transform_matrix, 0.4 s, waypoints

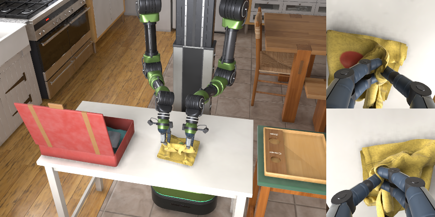R 492 -35 88, -5 7 -100, -100 3 6, 0, tips 0 -7 146, 12 3 147, -12 4 147. L 495 85 88, -5 -7 -100, 100 4 -6, 0, tips 0 7 145, 12 -6 147, -12 -4 146. Base. Camera 1838 304 1232, -80 -21 -56, -24 97 -1
right matrix: -0.032 -0.998 -0.054 0.492 -0.997 0.028 0.073 -0.035 -0.072 0.056 -0.996 0.088; gripper: 0.000; thumb: 0.000 -0.007 0.146; index: 0.012 0.003 0.147; middle: -0.012 0.004 0.147
left matrix: -0.039 0.998 -0.053 0.495 0.997 0.035 -0.071 0.085 -0.069 -0.056 -0.996 0.088; gripper: 0.000; thumb: 0.000 0.007 0.145; index: 0.012 -0.006 0.147; middle: -0.012 -0.004 0.146
base: 0.000 0.000 0.000

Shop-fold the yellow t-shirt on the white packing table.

right matrix: -0.042 -0.996 -0.078 0.524 -0.997 0.036 0.069 -0.038 -0.066 0.081 -0.995 0.061; thumb: 0.000 0.025 0.124; index: 0.012 -0.022 0.132; middle: -0.012 -0.022 0.132
left matrix: -0.049 0.995 -0.086 0.526 0.997 0.044 -0.065 0.082 -0.061 -0.089 -0.994 0.061; gripper: 0.001; thumb: 0.000 -0.024 0.125; index: 0.012 0.022 0.132; middle: -0.012 0.019 0.133
